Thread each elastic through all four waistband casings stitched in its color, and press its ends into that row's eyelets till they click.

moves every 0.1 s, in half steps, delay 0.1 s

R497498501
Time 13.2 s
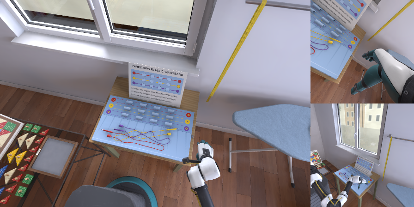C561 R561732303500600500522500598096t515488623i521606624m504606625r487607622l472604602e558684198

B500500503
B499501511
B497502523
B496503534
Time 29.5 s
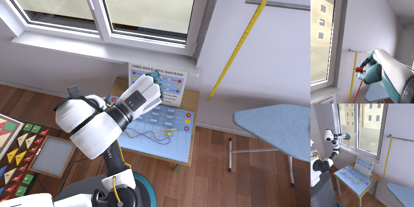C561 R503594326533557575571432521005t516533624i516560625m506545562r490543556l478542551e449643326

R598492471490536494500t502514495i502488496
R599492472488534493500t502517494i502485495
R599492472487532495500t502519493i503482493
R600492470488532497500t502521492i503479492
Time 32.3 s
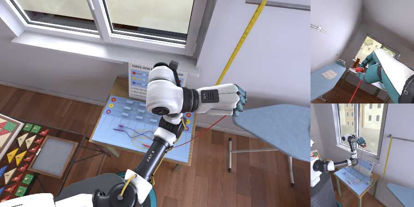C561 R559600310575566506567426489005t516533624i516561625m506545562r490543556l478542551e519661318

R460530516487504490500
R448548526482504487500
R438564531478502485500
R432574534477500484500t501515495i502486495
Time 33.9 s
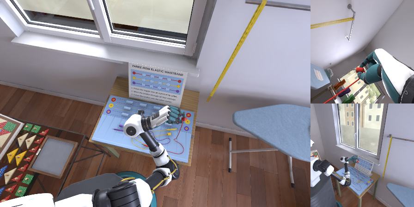C561 R532666325595528486531418547004t513534624i517560625m506545562r490543556l478542551e519720275

R524602498471492497500t506527489
R524602507473490503500
R523598520474488508500
R521596531476486514500
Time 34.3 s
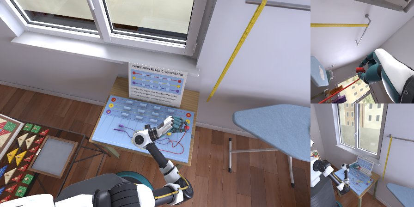C561 R539689325597521487525429566003t512535624i518560625m506545562r490543556l478542551e531717255

R519596539477486517500
R517594542477484517500
R517592547477484517500
R515592550476484518500
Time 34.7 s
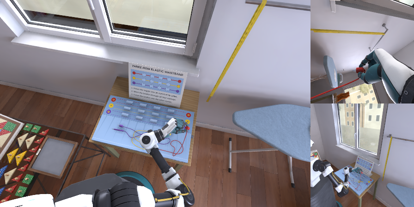C561 R544711333595530492524444580003t512535624i518560625m506545562r490543556l478542551e530718249

R514586556478482518500
R515578562478482518500
R518574573478482518500
R518568582481480517500
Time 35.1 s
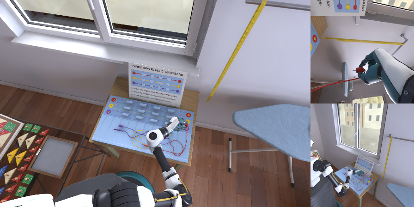C561 R548731345591540497520462590003t512535624i518560625m506545562r490543556l478542551e528720250

R518564584481480517500
R520562585480480519500
R519558587481480517500
R520558585483480518500
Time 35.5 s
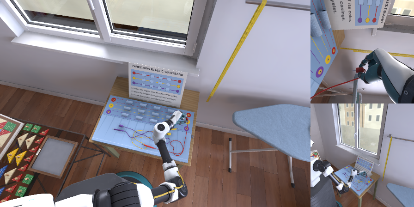C561 R552747362586552502511479597003t512535624i518560625m506545562r490543556l478542551e524722260

R524558574483480518500
R528558564483478518500
R529548546486480517500
R529538530489484515500
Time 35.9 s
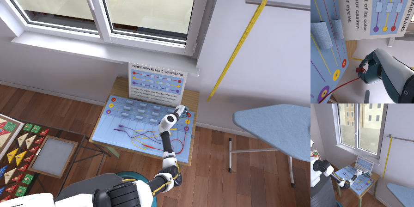C561 R558763380576564505498495600003t512535624i518560625m506545562r490543556l478542551e518721275

R523526516492486509500
R515514506495490504500
R506502501t506524491i502476490
Rt505516495i500484494
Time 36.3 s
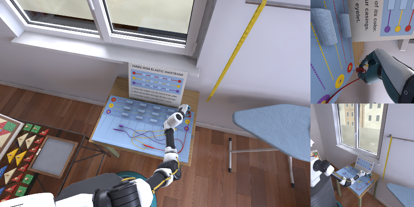C561 R562769383572569507490500600003t512535624i518560625m506545562r490543556l478542551e518720278

Rt504512496i501488496
Rt504513496i502487496
hold
hold
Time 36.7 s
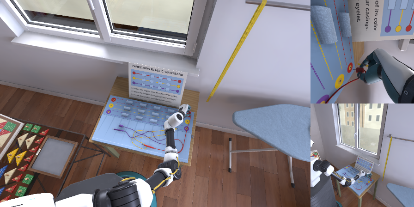C561 R563769383572569508490500599004t514534624i515561625m506545562r490543556l478542551e518720278

R500496500499500502500
hold
hold
R499496497
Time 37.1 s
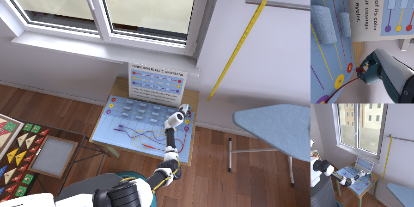C561 R563769383571570507490500599004t514533624i515561625m506545562r490543556l478542551e518719279

hold
hold
R497502498505500503500
R495506497509500505500
R495508497
